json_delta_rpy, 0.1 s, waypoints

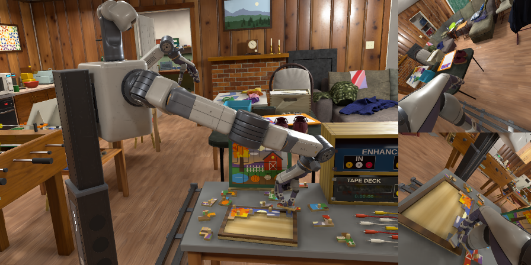R 446 -459 69, -1 0 -100, -63 78 0, 2, tips 16 37 125, 24 53 126, 6 55 126, -10 42 57, -21 41 52. L 551 296 446, 0 0 -100, -100 0 0, 96, tips 15 12 123, 21 -106 124, 4 -106 125, -13 -107 122, -28 -104 102. Base. Camera -387 -1172 611, 54 80 -25, 82 -57 -6

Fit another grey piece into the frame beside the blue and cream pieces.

{"right": {"position": {"x": -26.8, "y": -10.8, "z": 0.1}, "rotation": {"roll": 0.3, "pitch": 0.4, "yaw": 16.5}, "grip": 0.00, "thumb": {"thumb_x": 2.0, "thumb_y": 9.0, "thumb_z": -3.0}, "index": {"index_x": -1.4, "index_y": -3.9, "index_z": -1.1}, "middle": {"middle_x": -0.3, "middle_y": -5.0, "middle_z": -2.1}, "ring": {"ring_x": -0.2, "ring_y": 0.2, "ring_z": -0.2}, "little": {"little_x": 0.7, "little_y": -0.4, "little_z": 0.8}}, "left": {"position": {"x": -0.5, "y": 0.0, "z": -0.3}}, "base": {"forward": 0.0, "left": -0.3, "turn_left": 0.0}}
